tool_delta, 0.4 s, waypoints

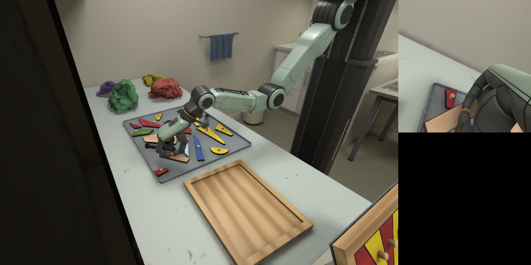R -117 504 642, -4 100 -1, -98 -4 -20, 0, tips 22 42 128, 25 67 131, 8 54 76, -14 52 67. Base. Camera 566, -1 53 85, 100 2 0

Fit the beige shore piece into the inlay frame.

R597391489498499524501t501508497i502492496m500499500r500500500 B500500500
